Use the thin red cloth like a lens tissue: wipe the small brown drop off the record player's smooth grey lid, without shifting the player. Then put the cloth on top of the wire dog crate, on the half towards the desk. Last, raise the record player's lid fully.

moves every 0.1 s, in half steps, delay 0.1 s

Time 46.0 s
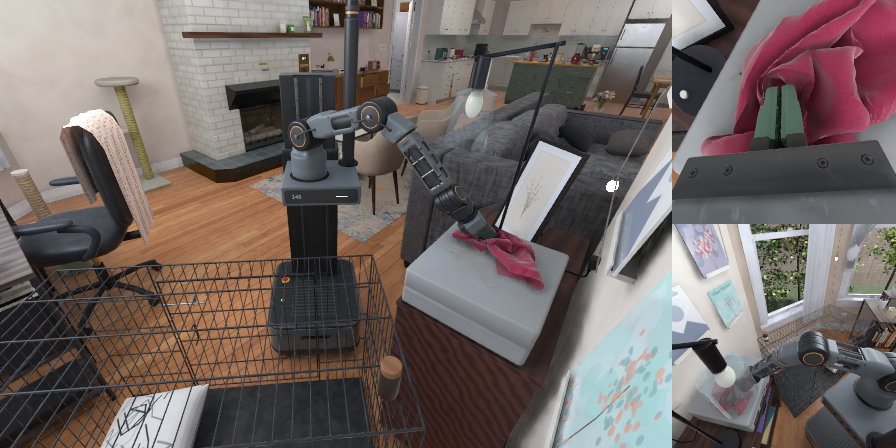C532 R623635450576564492489500401002e534552497

R465504442500510500500
R464504440500512500500
R467504438500512500500
R471504438498510501500
R477504436499510503500
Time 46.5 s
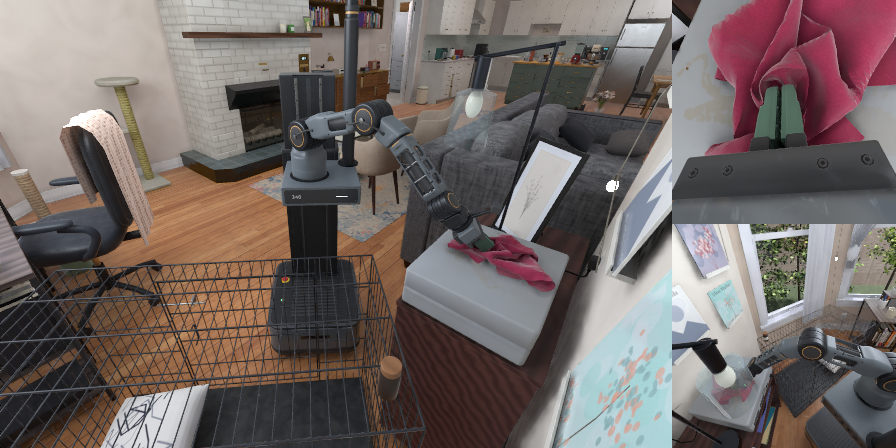C532 R615635436576564485480500402002e529553491

R482504435501510502500
R485504433500510500500
R487504432500510500500
R487504432500510500500
R487504432498512501500
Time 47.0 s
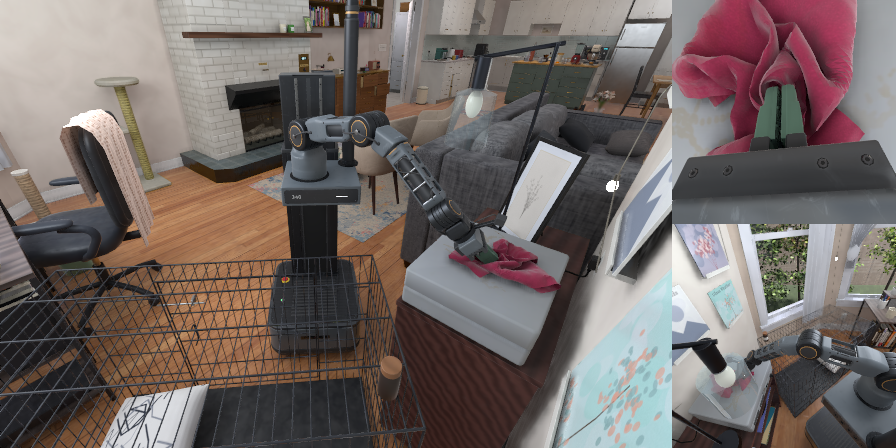C532 R612635422574564480473501404002e527560486

R485504436498516501500
R483504437500520500500
R482504443499522498500
R482504447499522498500
R480504451500522500500
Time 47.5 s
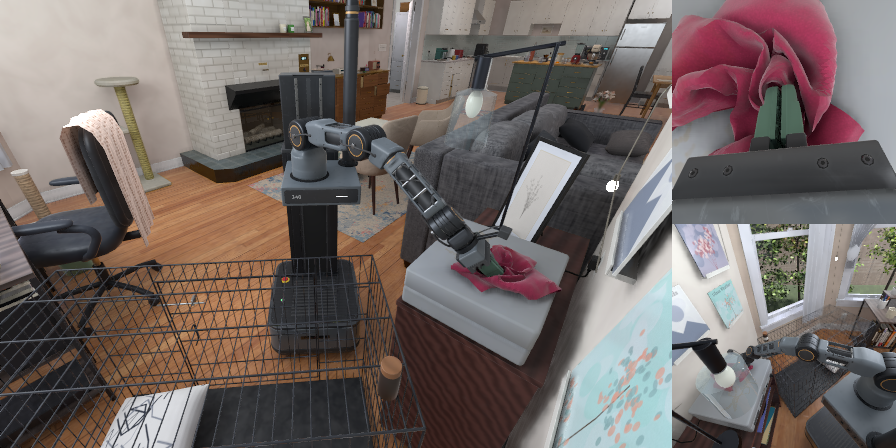C532 R608635405570563468459500409002e525570482

R474504457500520500500
R463504479498508501500
R451504508498494501500
R449504531501486502500
R455504544501482502500
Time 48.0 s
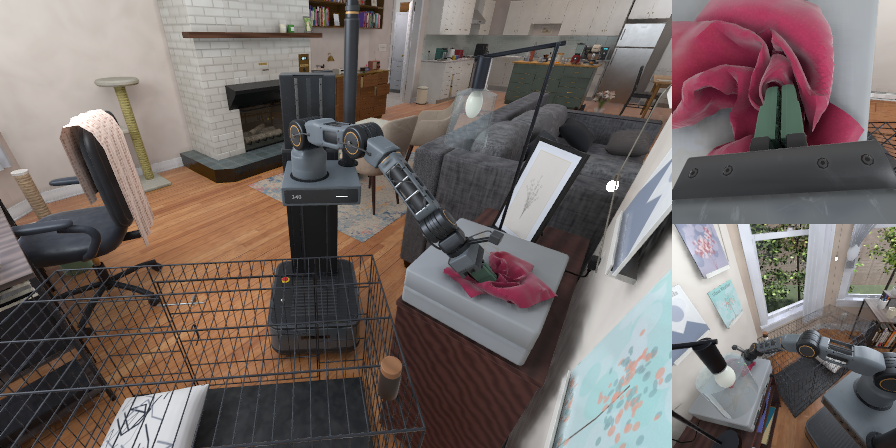C532 R599635401569563464454500411002e522567480

R467504552501484502500
R479504559501488502500
R488504563501492502500
R492504565501492502500
R494504564501494502500
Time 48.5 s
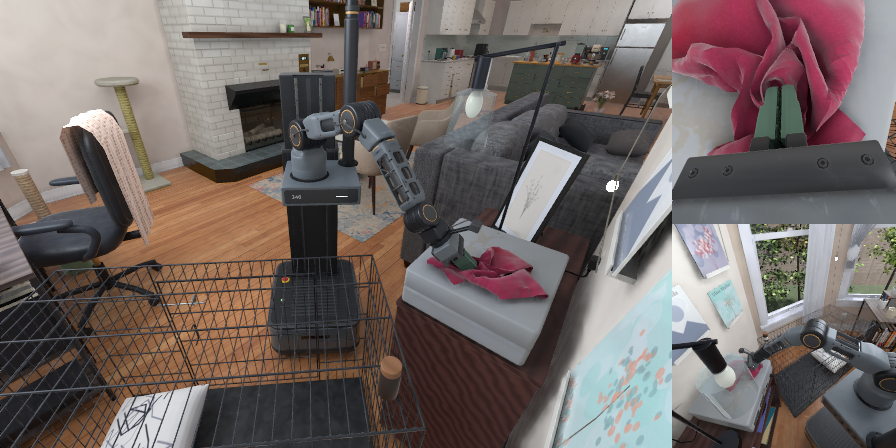C532 R593636415572564472464500407002e519553482

R495504565500494500500
R498504566500492500500
R499504565501490502500
R512504562501490502500
R525504557500490500500
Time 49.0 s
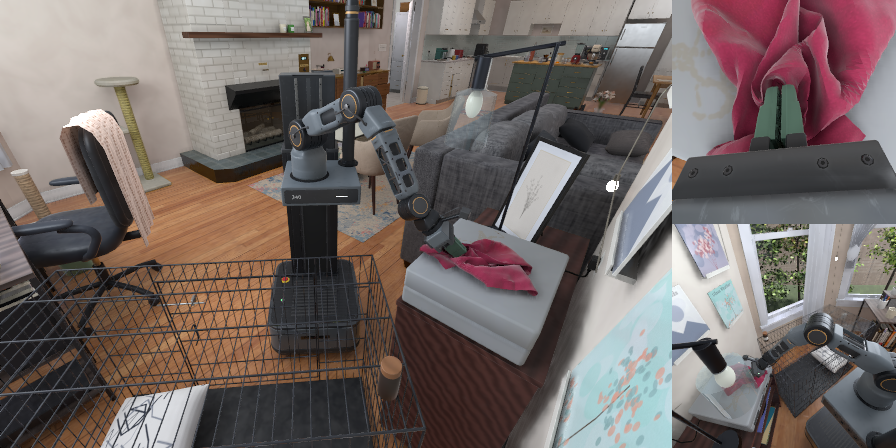C532 R592636432573564477470500405002e519543488

R538504551502488499500
R547504546502488499500
R545504547501488502500
R537504550501488502500
R515504557500490500500
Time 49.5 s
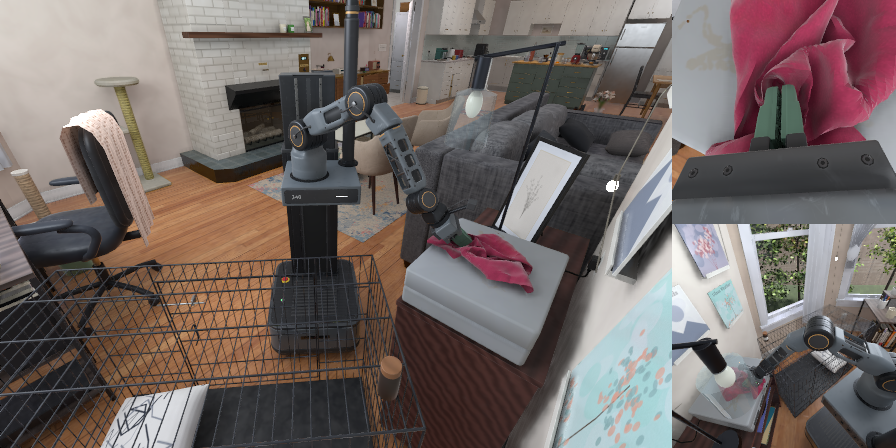C532 R602636444575564484479500402002e524542493

R491504556500492500500
R466504543
R451504524500500500500
R445504500500506500500
R446504480501510502500
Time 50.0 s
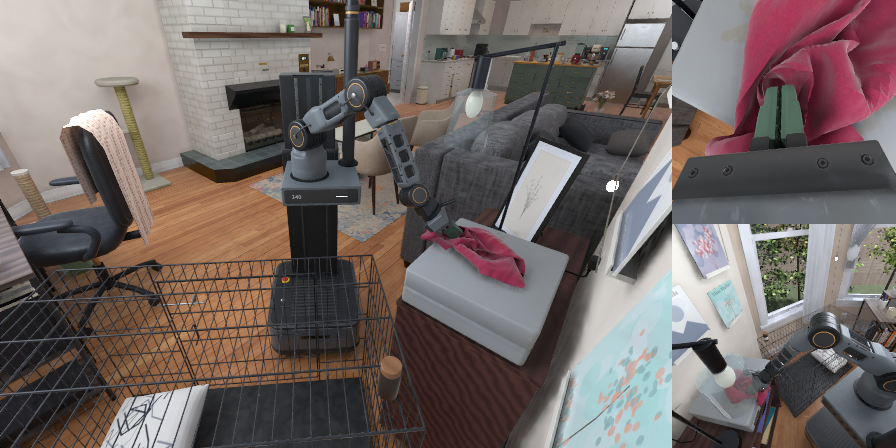C532 R596636455576564487483500402002e523537496

R456504473501508502500
R469504477501506502500
R482504488
hold
hold
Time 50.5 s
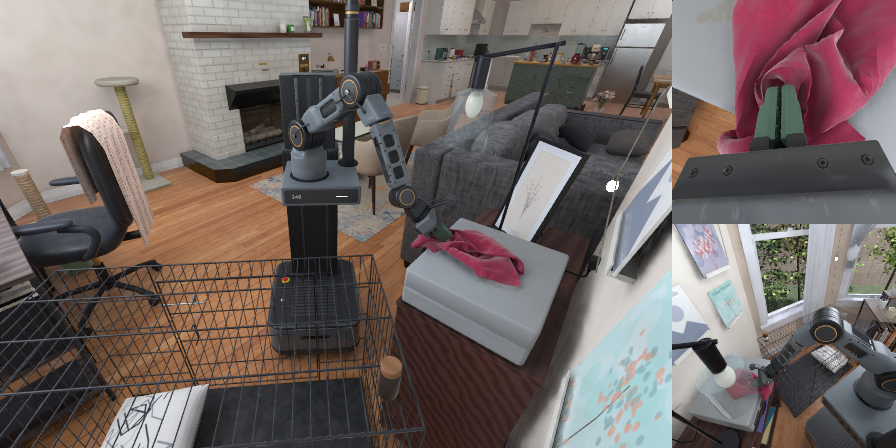C532 R588636451575564483477500403002e519535494

hold
hold
hold
R497504499499502503500
R494502502500502507500
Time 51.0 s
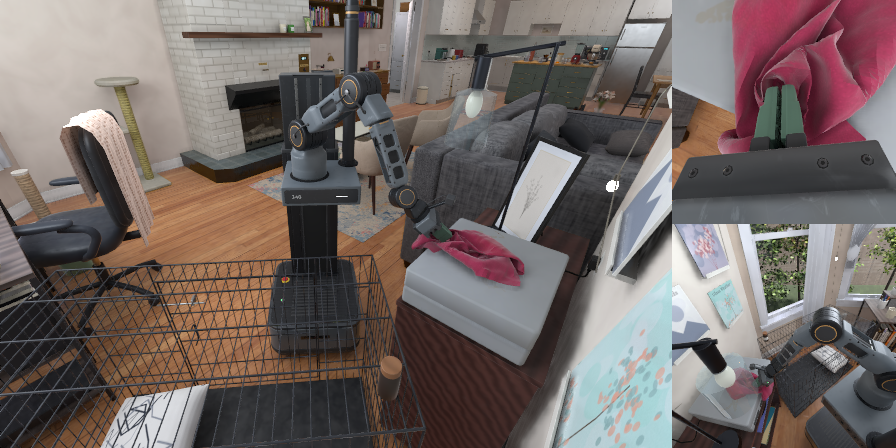C532 R588636450575564483477500403002e519535494

R487502506503500512500
R483500506505500518500
R481498508504502521500
R480498510504502521500
R478500514505500518500
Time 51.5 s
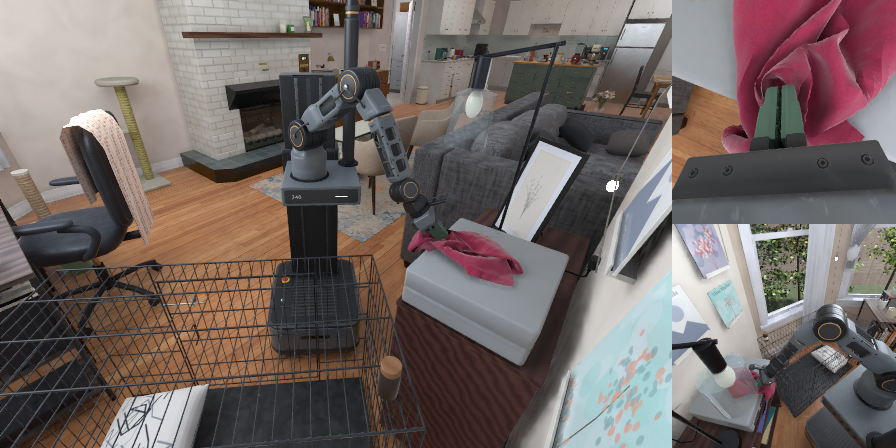C532 R585635452565574484476500403002e518532497

R473502517505500518500
R467508526506500520500
R466514532506502520500
R468524528505504518500
R475534524505504518500
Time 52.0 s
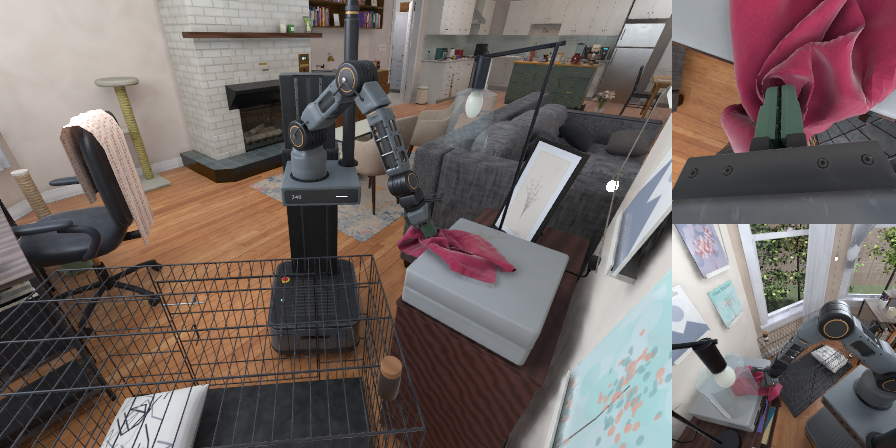C532 R577637458552585487475500403002e517527500

R484542515505506518500
R494546506504508517500
R502544499504506514500
R506538494505504511500
R507526493503502508500
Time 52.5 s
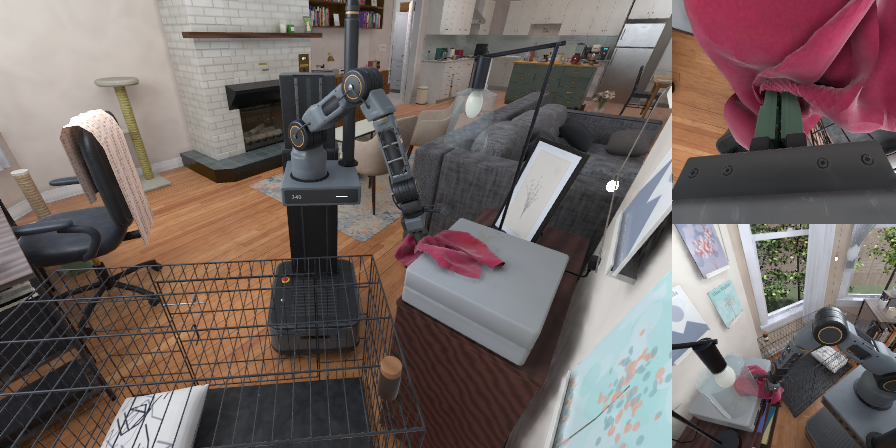C532 R575648460539591488470500405002e521532499

R507518493501502504500
hold
hold
hold
R500502500501500502500
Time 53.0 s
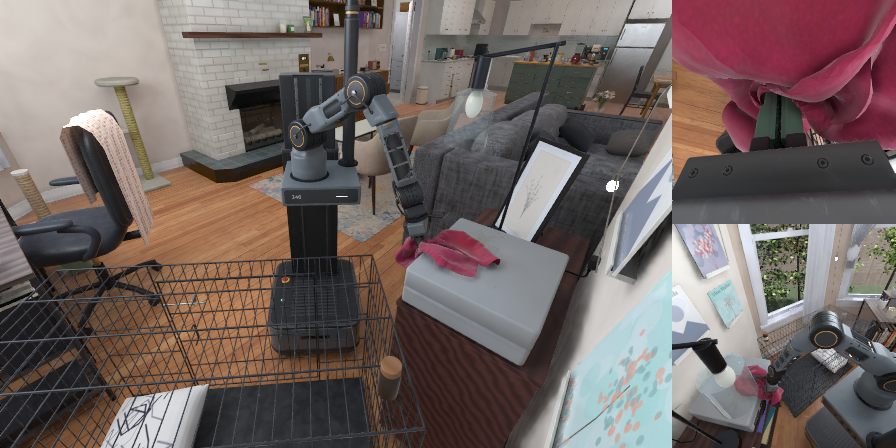C532 R576651459536593488469499405002e523536498

hold
hold
hold
hold
hold
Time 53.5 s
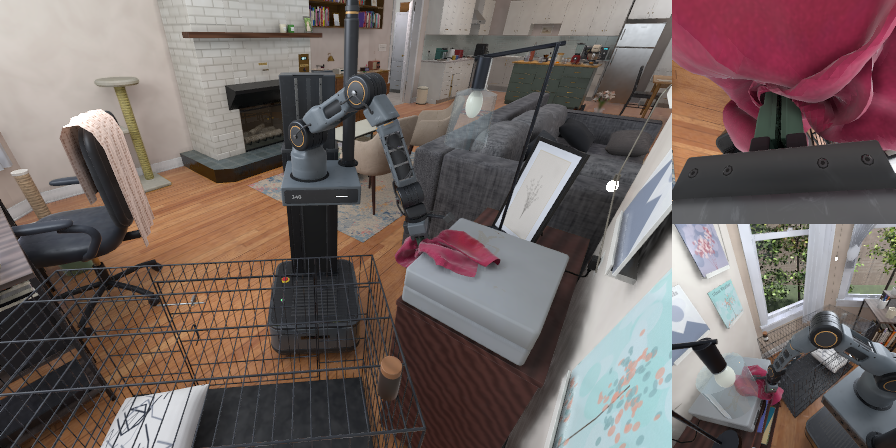C532 R576651459535593488469500405002e523536498

hold
hold
R502504499
R503504498
R502506496
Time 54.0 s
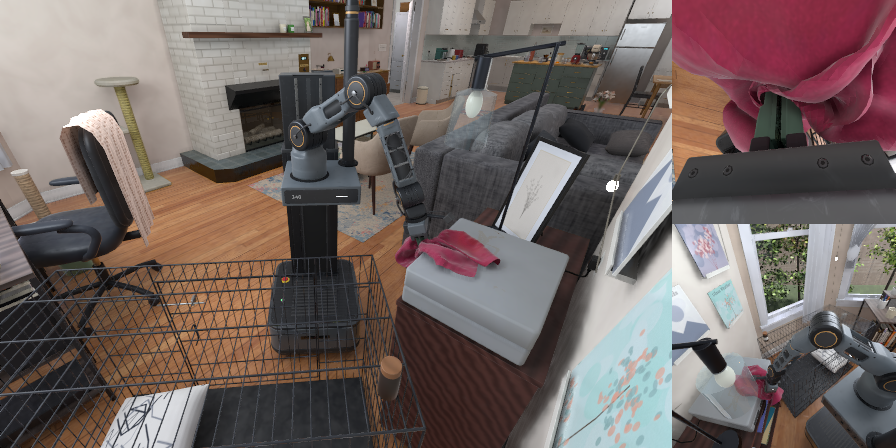C532 R576651459535593488469500405002e523536498

R500500500
hold
hold
hold
hold
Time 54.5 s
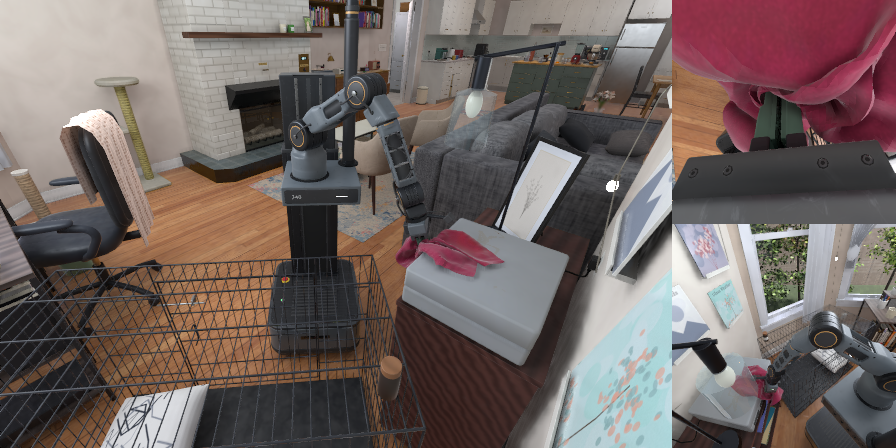C532 R576651459535593488469500405002e523536498

hold
hold
hold
R497502495
R492504488
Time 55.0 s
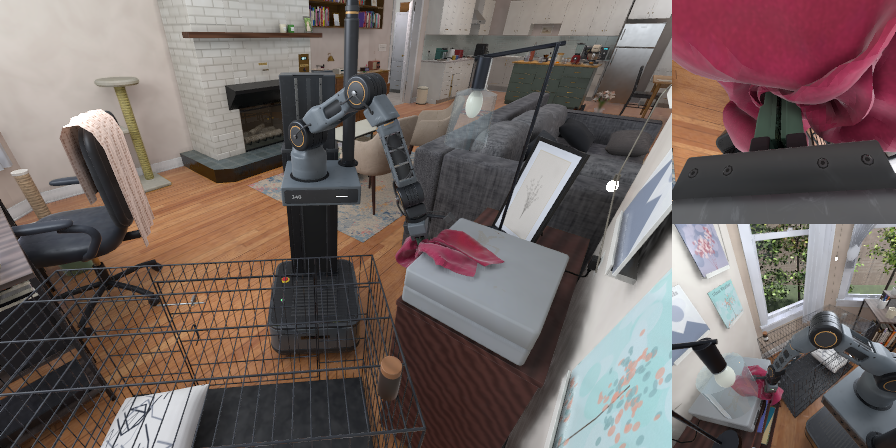C532 R576651459535593488469500405002e523536498

R487506484
R486506483
R487506484500498500500
R492508488
R503506498
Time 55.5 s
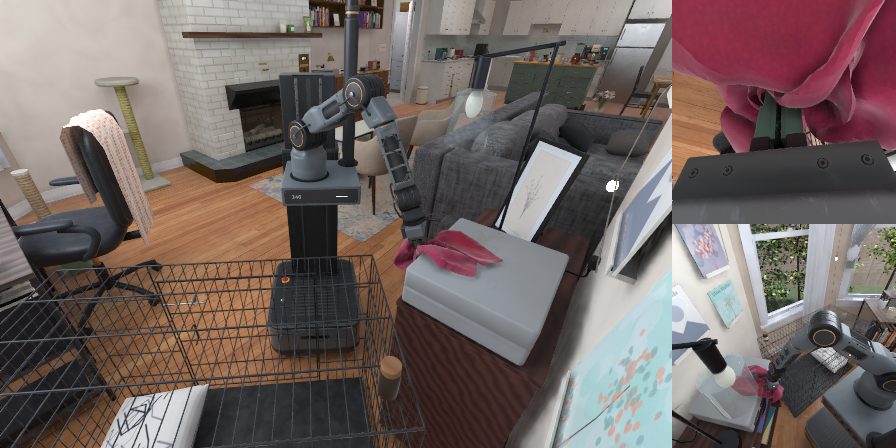C532 R573652456536593489470500405002e522536496

R511506510
R517506515
R519508519500500500500
R520508516
R516508513
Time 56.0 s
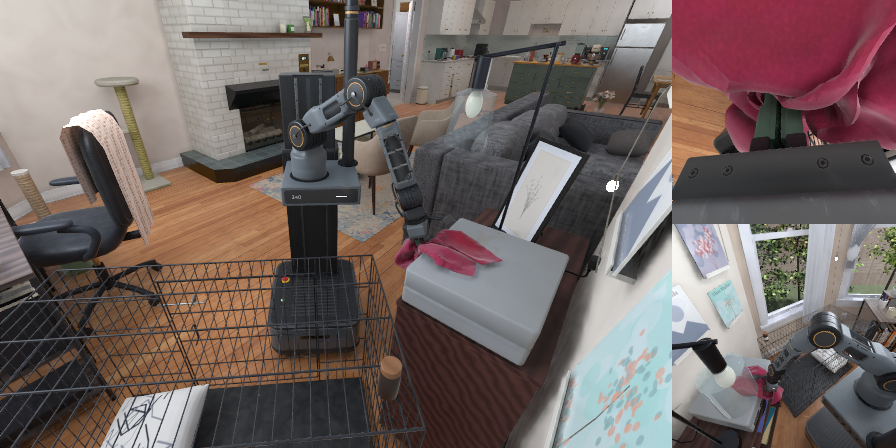C532 R575652458536593488470499405002e523537497

hold
R507508503
hold
hold
hold
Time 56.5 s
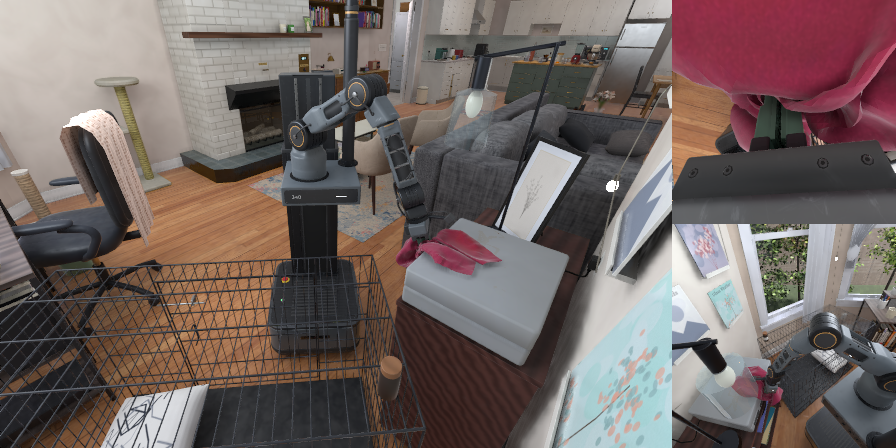C532 R577652460536593488470499405002e524537498

hold
R501500504502500499500
R498488508501498497500
R495466510499494491500
R496444512498492487500
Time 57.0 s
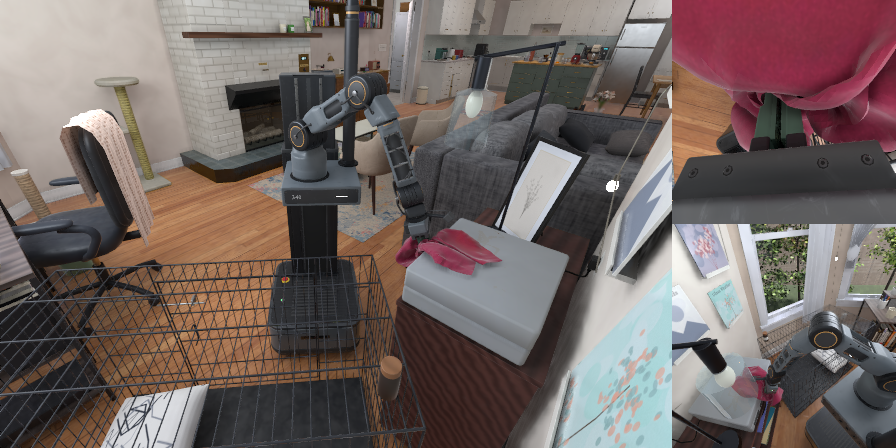C532 R577650461537592489471500404002e524536498

R503424508497488481500
R515418505495486477500
R537422502495482474500
R559440502496480476500
R582464497499480479500
